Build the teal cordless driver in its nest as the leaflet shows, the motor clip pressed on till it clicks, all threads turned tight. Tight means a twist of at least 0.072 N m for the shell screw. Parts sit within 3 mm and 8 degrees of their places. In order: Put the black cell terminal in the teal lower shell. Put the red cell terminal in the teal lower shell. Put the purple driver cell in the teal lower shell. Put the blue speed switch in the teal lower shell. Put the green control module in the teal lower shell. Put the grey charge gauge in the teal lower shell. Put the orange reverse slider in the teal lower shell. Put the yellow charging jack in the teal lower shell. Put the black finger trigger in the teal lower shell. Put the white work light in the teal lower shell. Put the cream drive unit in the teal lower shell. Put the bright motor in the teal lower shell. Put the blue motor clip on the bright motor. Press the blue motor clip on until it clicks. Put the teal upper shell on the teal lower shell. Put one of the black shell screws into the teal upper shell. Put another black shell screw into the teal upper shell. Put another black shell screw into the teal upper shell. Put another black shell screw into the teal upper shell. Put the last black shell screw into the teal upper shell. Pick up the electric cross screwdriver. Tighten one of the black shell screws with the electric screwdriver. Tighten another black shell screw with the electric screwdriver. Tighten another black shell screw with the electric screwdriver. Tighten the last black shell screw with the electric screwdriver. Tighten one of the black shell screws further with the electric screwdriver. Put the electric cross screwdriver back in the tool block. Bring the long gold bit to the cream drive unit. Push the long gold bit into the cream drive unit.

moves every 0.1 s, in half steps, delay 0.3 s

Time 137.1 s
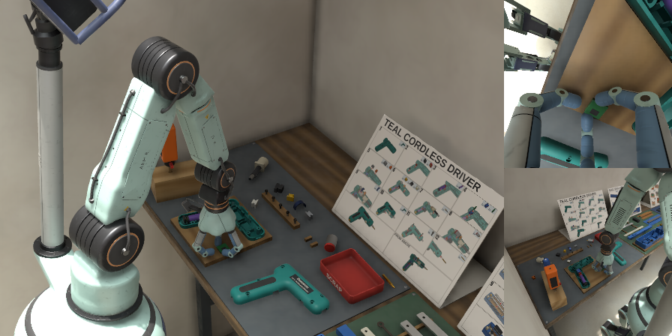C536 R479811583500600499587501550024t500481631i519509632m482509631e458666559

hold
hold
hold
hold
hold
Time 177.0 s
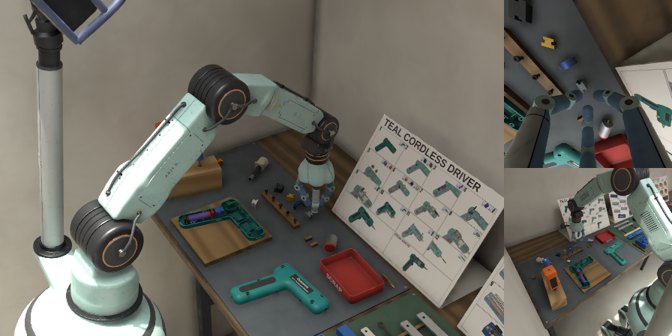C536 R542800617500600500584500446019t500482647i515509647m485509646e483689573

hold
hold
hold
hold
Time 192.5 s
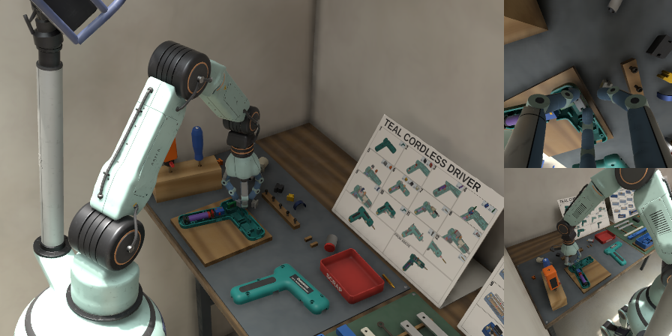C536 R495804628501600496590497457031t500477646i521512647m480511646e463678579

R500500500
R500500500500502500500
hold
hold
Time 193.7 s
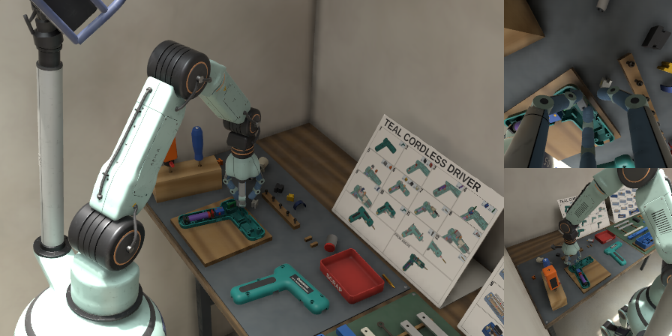C536 R495803628500600499585499448025t500482646i521512647m484510647e463677577

Rm505496499
Rt500504498m504495498
Rt500504497m502495497
hold
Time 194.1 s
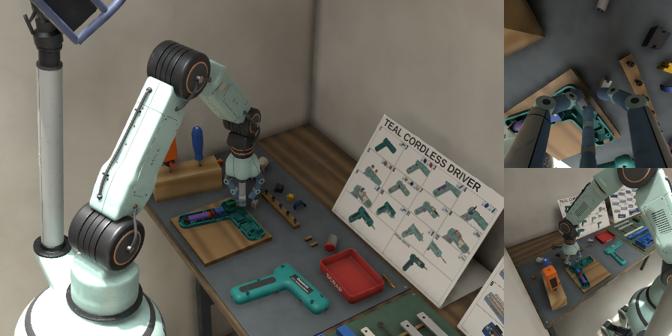C536 R495803628500600499585499448024t500482648i521512647m485509647e463677577

hold
R498500501
R498498501
R501496502t500495503m497503502
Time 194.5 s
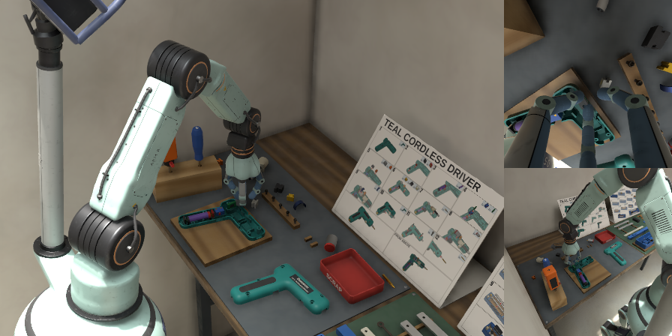C536 R495803628500600499585499448021t500485646i521512647m487508646e463677577

R501494502t500492504m496505503
R500494500m494507503
Rt500499500m499502501
R500498500t500503498m501498499
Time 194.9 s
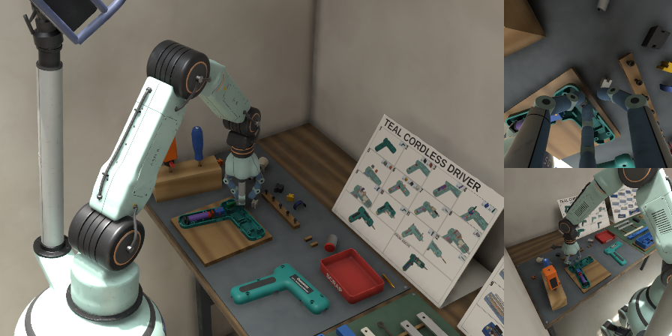C536 R495803628500600499585499448021t500485645i521512647m486507646e463677577

hold
Rm502497499
Rt500501500
hold
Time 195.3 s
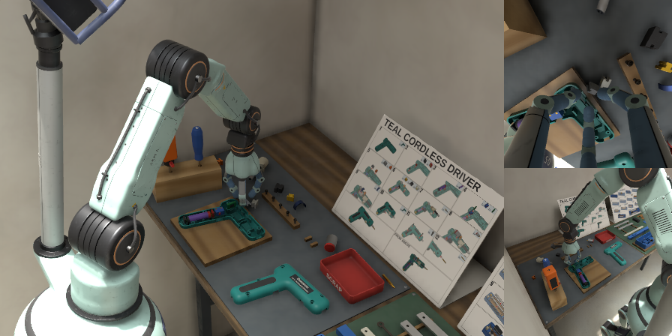C536 R495802628500600499585499448027t500480648i521512647m483511648e462676576

R500498500
R500490500500494500500
R503484501500486500500
R507484502500472500500
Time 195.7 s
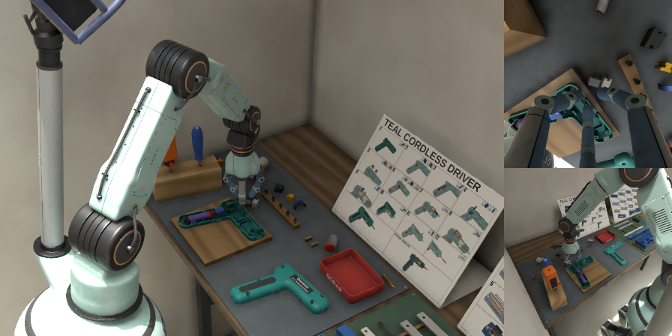C536 R495802628500600499585499448024t500482647i521512647m485509647e462676576

R510490503500460500500
R510500505500456500500
R510506505500460500500
R507510502500472500500
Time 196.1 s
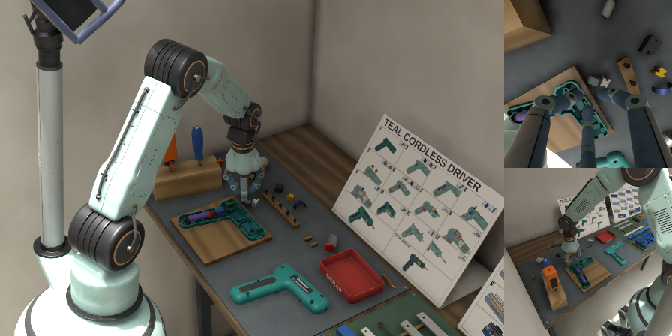C536 R496799628500600500591499458024t500482647i521512647m485508647e462675575

R504510500500484500500
R503506501
R500502500
hold
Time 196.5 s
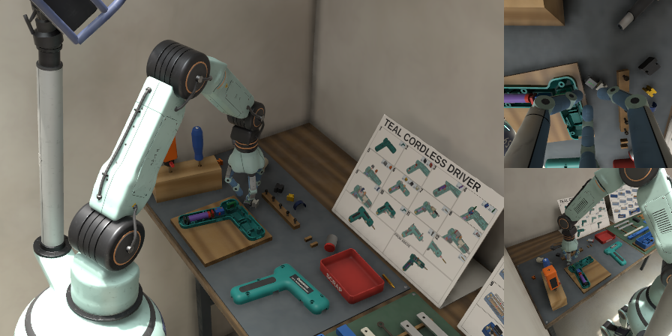C536 R497800629500600500599500485024t500482647i521512647m485508647e463676576

hold
Rt500511499i497498500m497502500
Rt500523489
Rt500528481
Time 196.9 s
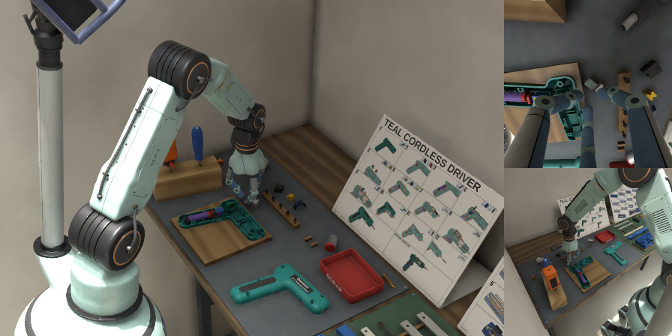C536 R498801629500600500599500488024t500482647i521512647m485508647e463677576

Rt500526479
Rt500521476
Rt500517479
Rt500511481
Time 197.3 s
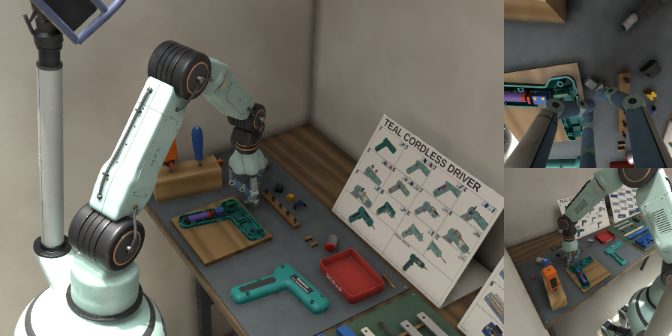C536 R498801629500600500599500488017t500508633i519511647m482510647e463677576

Rt500505487
hold
hold
hold
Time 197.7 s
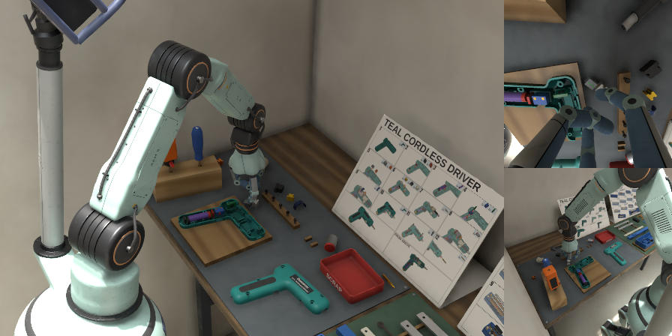C536 R498801629500600500599500488031t500528608i519510647m482510647e463677576

hold
R499504503
R498508505
R497514510
R496518512
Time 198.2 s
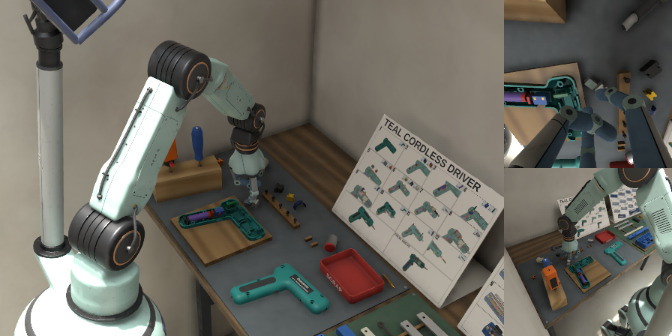C536 R498801629500600500599500488031t500529603i519510647m482510647e463677576

R496518512500502500500
R497512510
R498508505
hold
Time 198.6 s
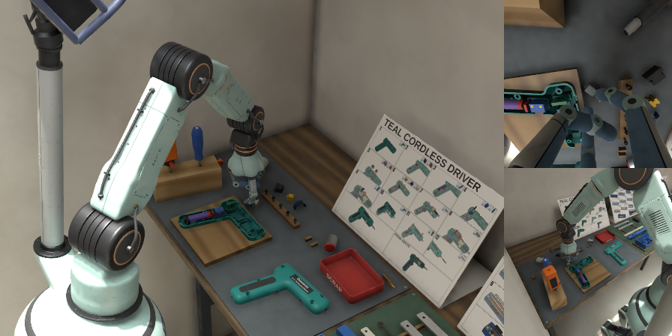C536 R497804631500600499599500487031t500529603i519510647m482510647e464679579

hold
hold
R500500500
R500504500
R500510500
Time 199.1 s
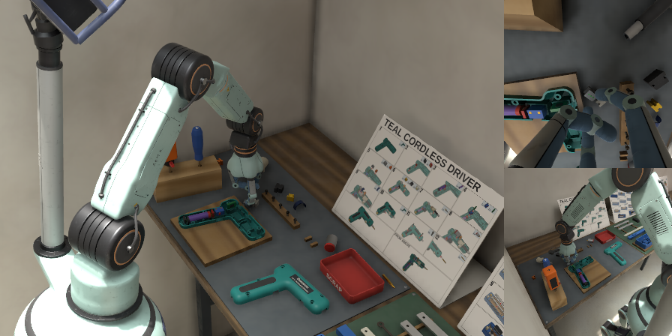C536 R496805632500600500599500487031t500529603i519510647m482510647e464680580

R500512500
R500512500
R500510500
R500510500
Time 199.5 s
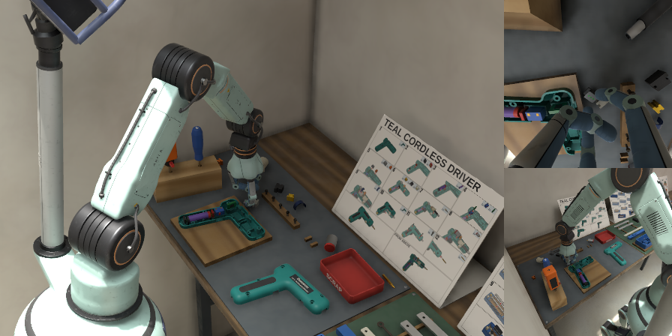C536 R496807632500600500599500487031t500529603i519510647m482510647e465680581

R500508500
R500506500
hold
hold
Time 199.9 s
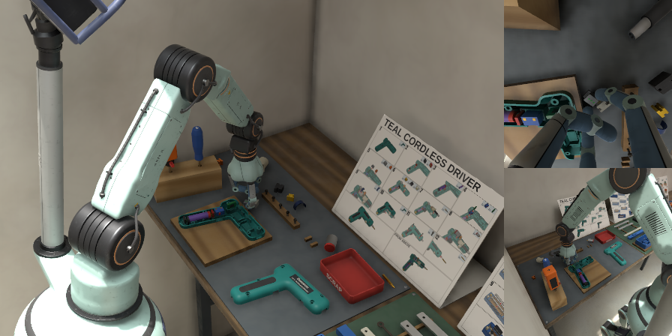C536 R496809632500600500599500487031t500529603i519510647m482510647e465682582

hold
Ri493496500m506497500
hold
Ri494497500
Ri496498500m505497499
Ri494498499m507497498
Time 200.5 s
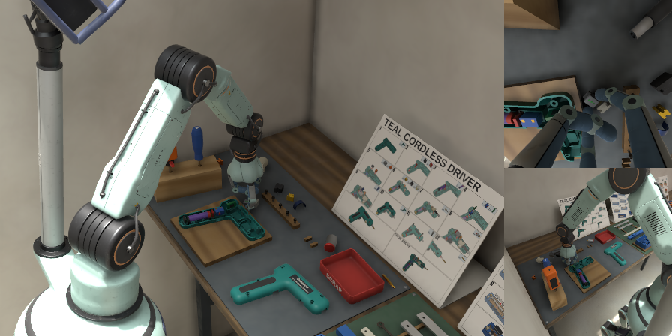C536 R496810632500600500599500487030t500529603i518510647m483510647e466682582

Ri491498498m509496497
Ri489498496m511496495
Ri488499495m513496494
Ri488500494m514498493
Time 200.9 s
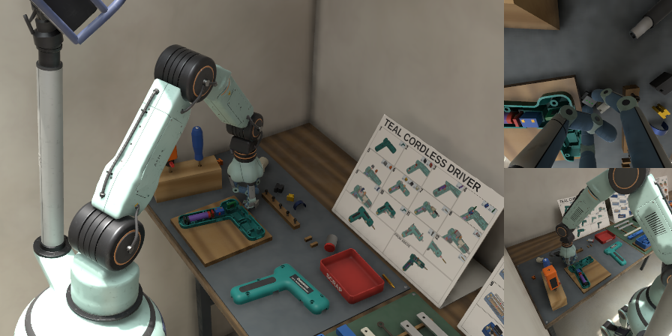C536 R496809632500600500599500487024t500529603i514506648m486507648e466682582

hold
hold
R500488500
R502472495502496499500
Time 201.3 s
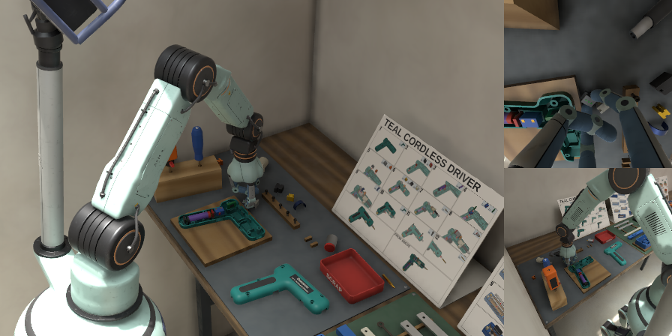C536 R496810632500600500599500487023t500529603i513506647m487506647e466682582

R512456481504484499500
R524448463503468497500
R539462440502450495500
R551480425503436492500
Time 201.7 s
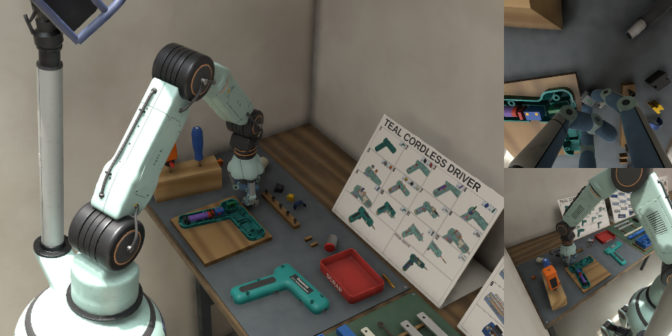C536 R497805631501600501599499490023t500529603i514507647m487505647e465680580

R555494419503430490500
R555500419503428490500
R554506422502430489500
R552514429499436487500
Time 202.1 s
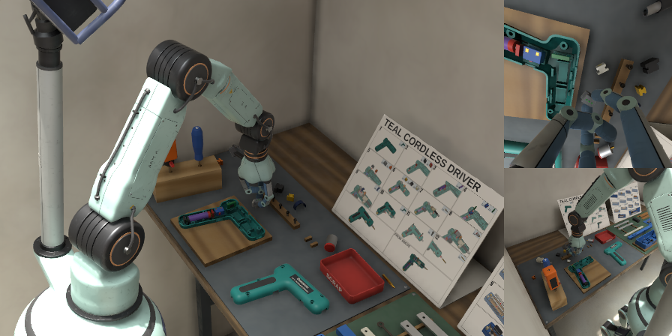C536 R506798617504600505595495529023t500529603i514507647m487505647e464673570

R541530446498448490500
R530544465500466494500
R516542485499482496500
R506528498
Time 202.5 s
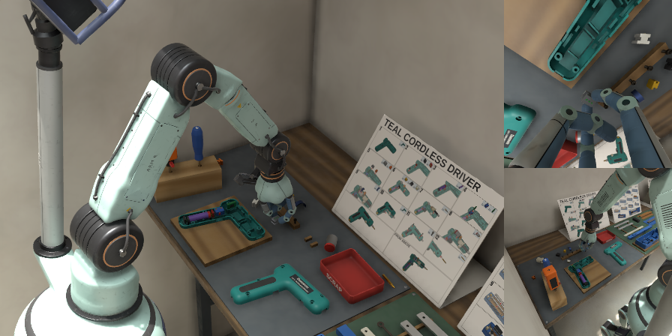C536 R517801601508599509570488571023t500529603i514507647m487505647e467671562

R501514502
hold
hold
hold
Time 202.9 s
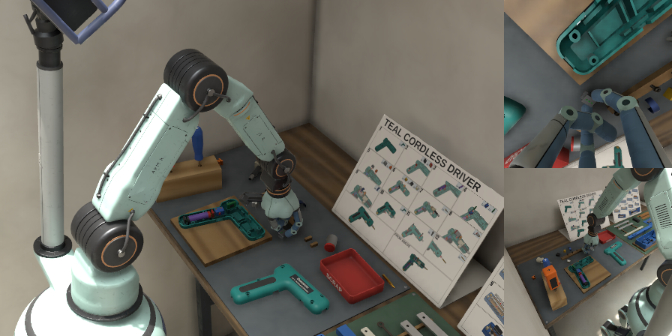C536 R520808598509599510560487579023t500529603i514507647m487505647e472675563

R500500500
R500502500
R500504500
R500506500
hold
R500504500
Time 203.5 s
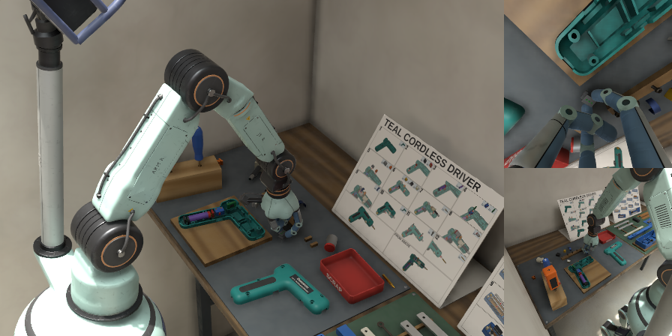C536 R520809598509599510560487579023t500529603i514507647m487505647e473675563

R500504500
hold
hold
hold
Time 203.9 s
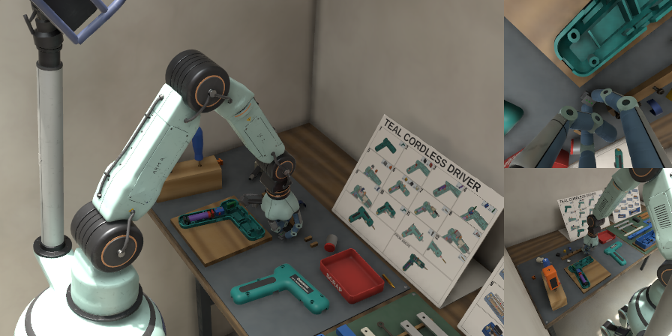C536 R520810598509599510561487579023t500529603i514507647m487505647e473676564

hold
Ri505503500m492504500
Ri508505500m493504499
Rt500500499i509505500m493504499
Ri506503500m495503500
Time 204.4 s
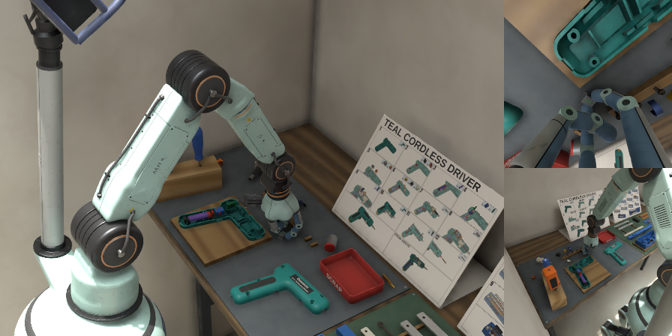C536 R520810598509599510561487579023t500529603i514506647m487505647e473676564

Ri499500500m499502501
Rm501501501
Rt500500501m502500501
Ri498500500
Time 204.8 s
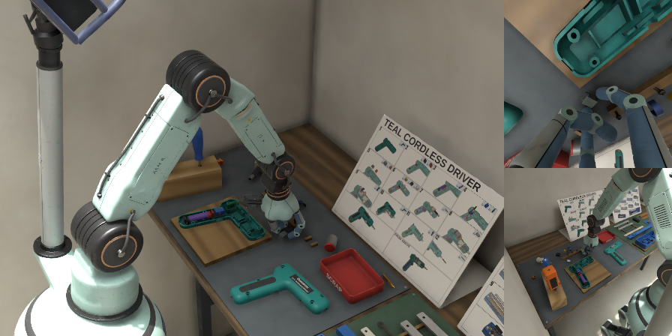C536 R520810598509599510561487579034t500529602i522511647m480509646e473676564

hold
hold
R499492498
R499484498
R501480497503494501500
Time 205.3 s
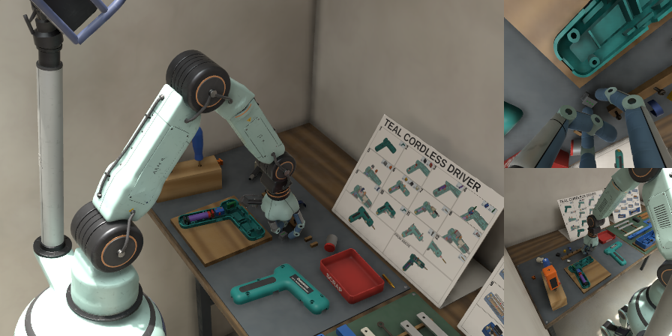C536 R520810598509599510561487579032t500529603i519511647m481510647e473676564

R503478497503486503500
R506478493505470509500
R510484494511456513500
R515490494518444513500
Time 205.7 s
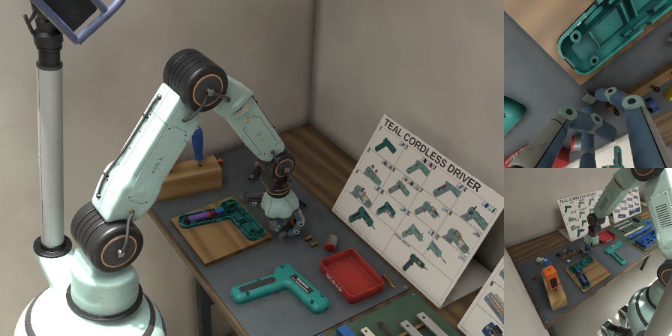C536 R520807598508599510559487579032t500529603i518511647m481510647e472675562

R517494494522436513500
R519498493526432512500
R519500495529434508500
R519500495532436505500
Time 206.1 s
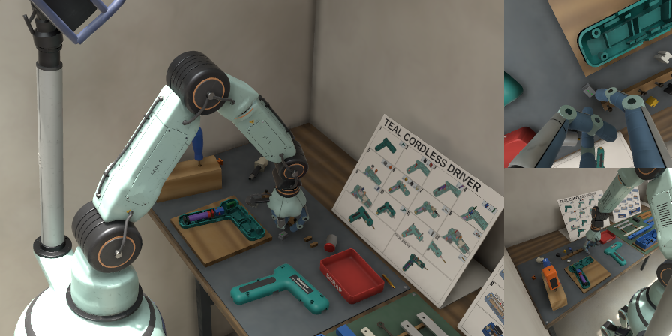C536 R522803597496598519534483593032t500529603i518511647m481510647e475675559

R519500493536436504500
R519502493539440502500
R517504494539446500500
R513504495534454500500
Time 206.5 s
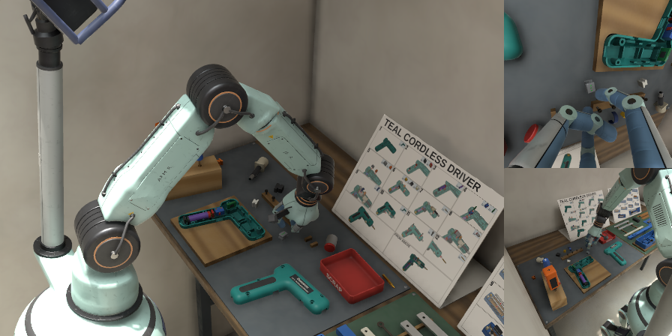C536 R525803596476591533489464593032t500529603i518511647m481510647e484681556

R508504499529464497500
R503506503521476498500
R501508502513486499500
R498506501506494500500
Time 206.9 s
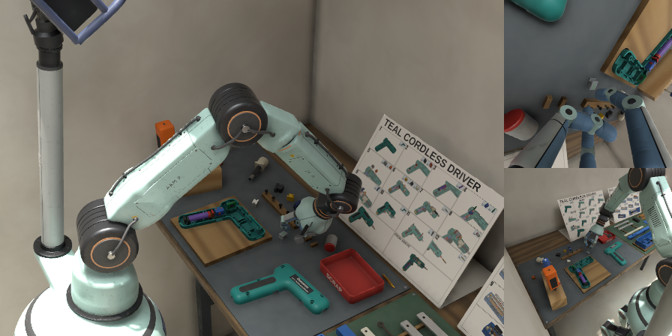C536 R528803595459580544456441568031t500529603i518511647m481510647e494690553

hold
R500500500
hold
Ri505503500m496503500
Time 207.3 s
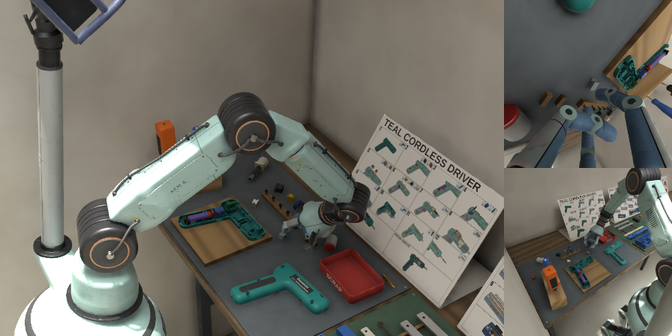C536 R529804595454575547448434554032t500529603i518511647m481510647e498694553

hold
hold
hold
hold
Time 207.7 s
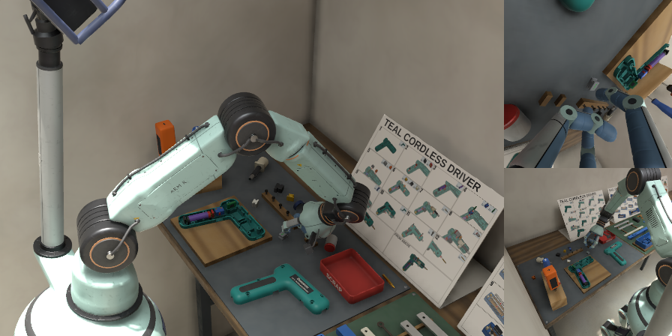C536 R529804595454575547448434554034t500529603i520512647m480511647e498694553

hold
hold
hold
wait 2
R497504499500498500500
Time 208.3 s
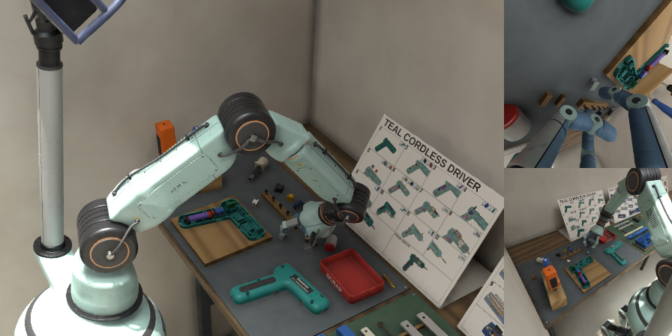C536 R529804595454575547448434554039t500529603i523514647m477513647e497694553

R493510498
R488518496500498500500
R483526496500496500500
R483528500
R485524506
R490516506
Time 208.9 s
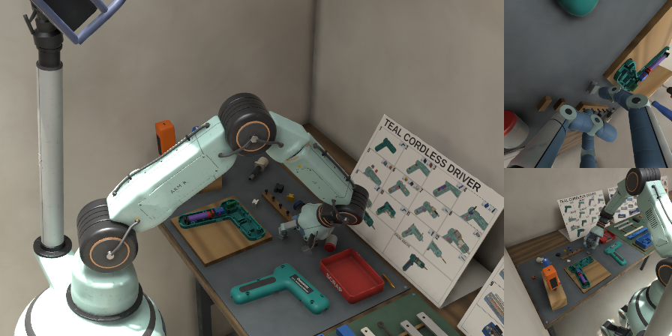C536 R527806595453575547447434553039t500529603i523514647m477513647e498695553

R493510505
hold
hold
hold
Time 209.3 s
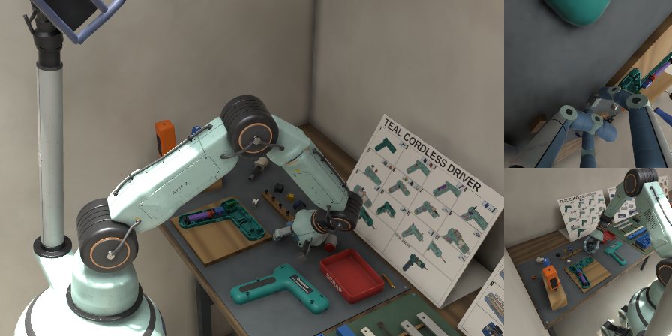C536 R524811596453575546446434553039t500529603i523514647m477513647e499697554

Ri492495500m508496500
hold
hold
hold
Ri495497499m503498499
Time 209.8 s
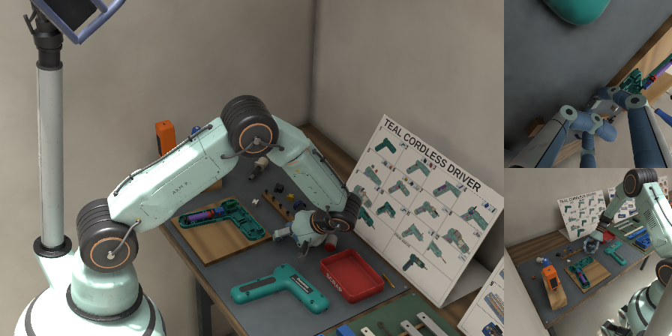C536 R524812596453575546446434553034t500529603i520512647m480512647e499697555

Ri493496497m504497498
Ri491495496m505496497
Ri490495495m507496496
R500502500i489495495m508496496
Ri489496494m509497495
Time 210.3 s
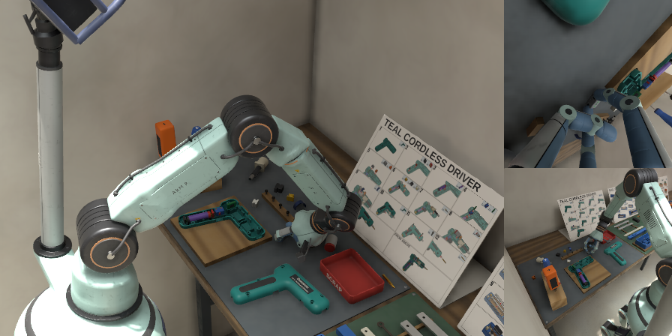C536 R524812596453575546446434553028t500529603i516509647m484509647e499697555

Rm510497496
Ri489497495m512498496
R502500499i490498496m513499496
R506490493i490499497m514499496
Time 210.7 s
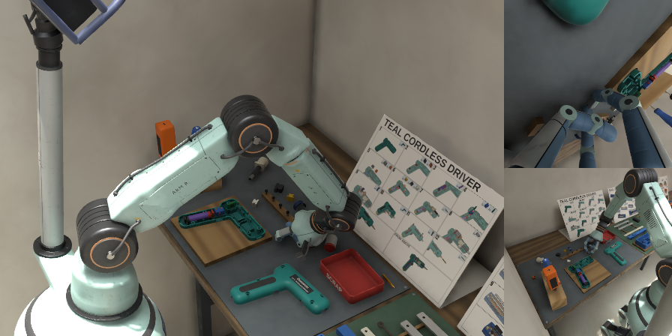C536 R523812596453575546446434553026t500529603i515508646m483508646e499697555

R514476486498500501500
R527456475491506505500
R537444467483514513500
R533452475466528524500
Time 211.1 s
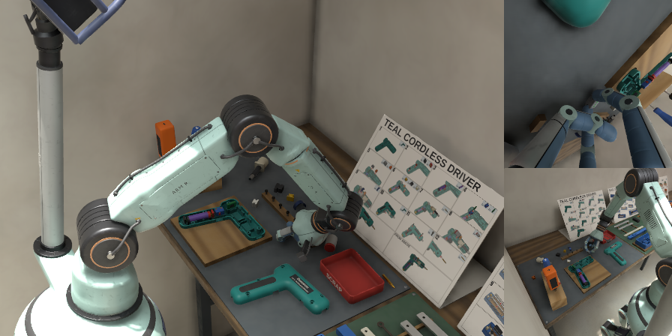C536 R524810595453575546446434553026t500529603i516507646m485508647e499697554

R522470490450540532500
R511486500443546535500
R504496505438548534500
R502500506439546530500
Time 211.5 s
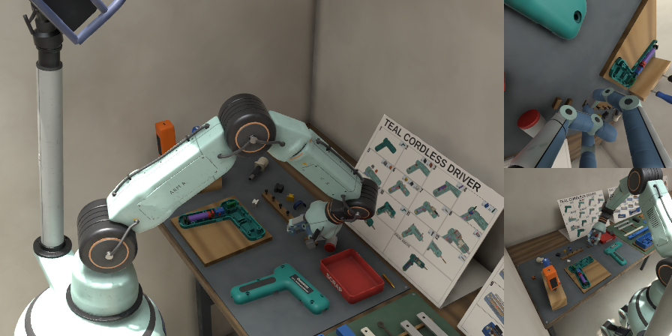C536 R531800589450577539464441572027t500529603i516508647m485508647e498694551

R501500508438546528500
R501500508435548525500
R501502508433548521500
R502502506434548517500
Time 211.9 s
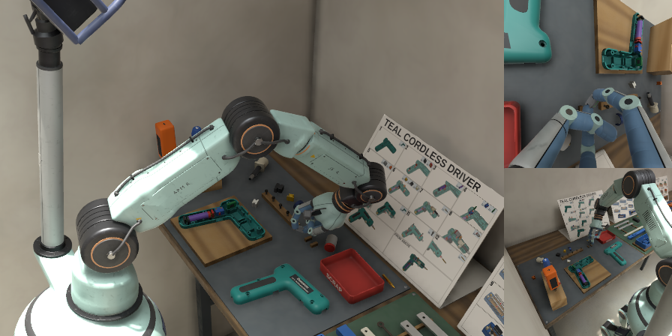C536 R532799589442578522505477597027t500529603i516508647m485508647e499698556

R502502506433546515500
R501500508432546513500
R499502509430546512500
R493508505430542507500
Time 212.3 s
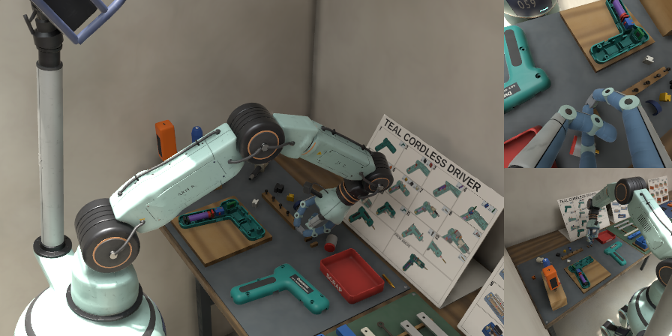C536 R532799590435576505540529587027t500529603i516508647m485508647e502706561

R486516503433538504500
R473526497445532502500
R461536493460522500500
R465532492478512500500
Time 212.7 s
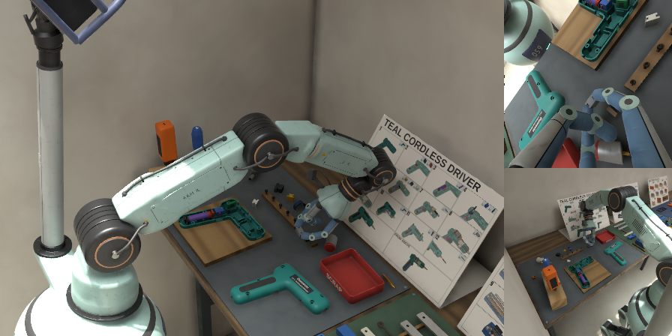C536 R531800591429569489559567545027t500529603i516508647m485508647e504715567

R476522494
R488510496
hold
hold
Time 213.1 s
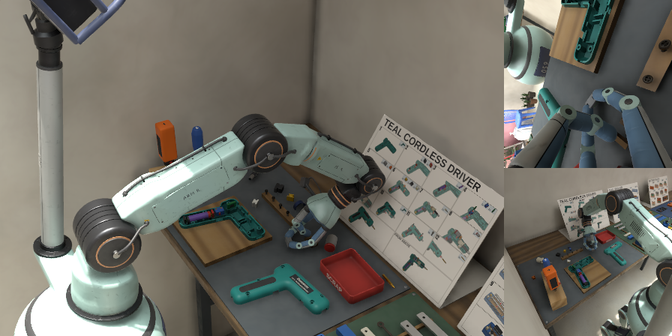C536 R524806590426565482563576517027t500529603i516508647m485508647e504718570

hold
R500502500
R500504500
R500504500
R500504500
